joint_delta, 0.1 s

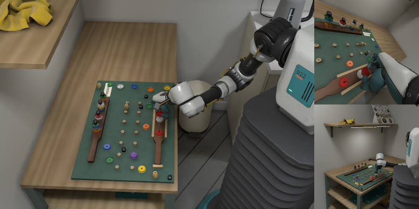R joints -16 26 120 -13 -102 89, 284 -425 89, 1 0 -100, 10 -99 0, 14, tips 18 26 107, 17 66 108, 6 44 64, -10 42 57, -22 41 52. Torso joints 441. Base. Camera 769 324 1048, -37 -60 -71, -85 53 0

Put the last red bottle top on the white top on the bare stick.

R501497497497502498486t499502498i501495498m500500500r500499501l501499501 B500500500
